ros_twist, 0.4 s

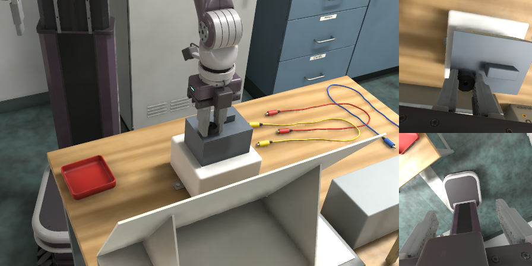R 349 -85 291, -1 0 -100, 0 -100 0, 94. L 547 373 178, 0 0 -100, -35 94 0, 25. Camera 1278 253 777, -76 10 -64, 8 99 7

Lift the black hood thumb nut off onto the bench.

right_twist: {linear: {x: 0.000, y: 0.000, z: 0.000}, angular: {x: 0.00, y: 0.00, z: 0.00}}
right_gripper: {position: 0.094}
left_twist: {linear: {x: 0.000, y: 0.002, z: 0.003}, angular: {x: -0.01, y: -0.01, z: 2.16}}
left_gripper: {position: 0.000}
